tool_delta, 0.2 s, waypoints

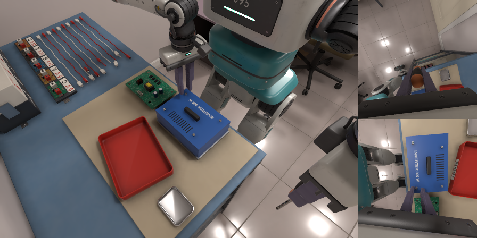R -5 500 474, 0 100 -1, -87 0 -49, 21. L 196 361 94, 1 100 0, -85 1 -53, 29. Base. Camera 614, -4 82 57, 100 5 0

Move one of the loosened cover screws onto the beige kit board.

R502498505500499534500 L499501499500500500471 B500500500
